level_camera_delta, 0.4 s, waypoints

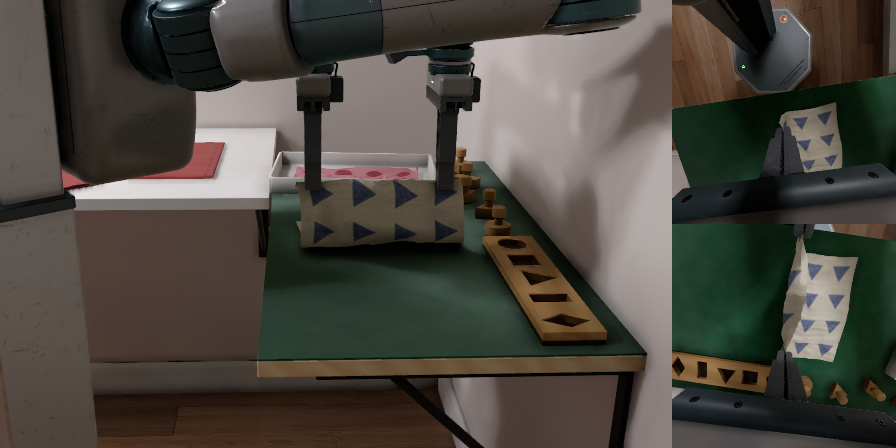R 170 349 1192, 1 100 -3, -5 3 100, 2. L -32 348 1182, 0 100 -3, -5 3 100, 2. Base. Camera 466, 0 33 94, 100 -1 0

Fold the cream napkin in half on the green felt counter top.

R502511522500500500501 L502511522500500500501 B500500500
